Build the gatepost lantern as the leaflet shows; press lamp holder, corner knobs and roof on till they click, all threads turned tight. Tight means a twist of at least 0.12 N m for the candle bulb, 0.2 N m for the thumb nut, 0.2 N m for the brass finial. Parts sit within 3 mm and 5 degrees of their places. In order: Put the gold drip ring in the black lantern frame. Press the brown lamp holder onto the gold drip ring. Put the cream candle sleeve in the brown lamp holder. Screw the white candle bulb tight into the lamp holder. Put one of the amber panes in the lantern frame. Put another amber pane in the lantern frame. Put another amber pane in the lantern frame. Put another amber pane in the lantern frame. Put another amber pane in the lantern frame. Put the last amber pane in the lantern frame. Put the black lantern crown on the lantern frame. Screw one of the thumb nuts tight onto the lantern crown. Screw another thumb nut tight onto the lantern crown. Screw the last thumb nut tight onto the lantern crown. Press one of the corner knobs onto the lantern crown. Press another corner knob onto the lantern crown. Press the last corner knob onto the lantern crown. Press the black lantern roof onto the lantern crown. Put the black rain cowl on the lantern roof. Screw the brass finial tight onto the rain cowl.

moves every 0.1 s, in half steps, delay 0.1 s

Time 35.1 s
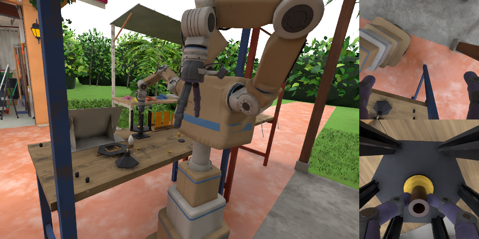C514 R431601595500600501527501404018t500482645i500517646e475497591 L512531367500600500460500408126t500575646i500426647e567463360

R502502499
R502508499
R504512499
R504514499
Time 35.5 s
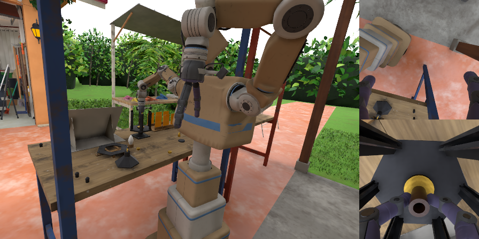C514 R431602596500600501527501404018t500482645i500517646e475498591 L512531367500600500460500408126t500575646i500426647e566463360

R503514497
R503514497
R504514499
R504514499
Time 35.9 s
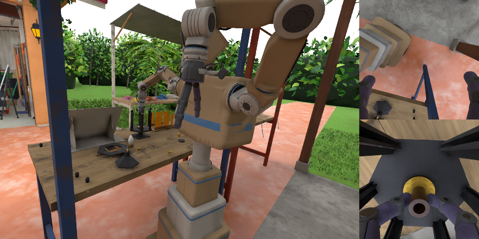C514 R431604596500600501527501404018t500482645i500517646e474499591 L512531367500600500460500408126t500575646i500426647e566463360

hold
hold
R505500497
R505496497
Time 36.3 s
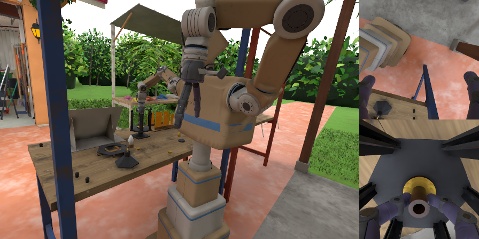C514 R431605596500600501527501404018t500482645i500517646e474499591 L512531367500600500460500408126t500575646i500426647e566463360

R505492497
R505490497
hold
hold
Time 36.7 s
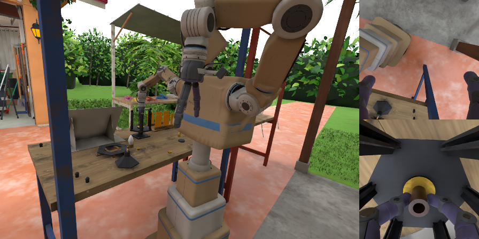C514 R431605596500600501527501404019t500482645i500517646e474499591 L512531368500600500460500408126t500575646i500426647e566463360

R504496499
hold
hold
hold
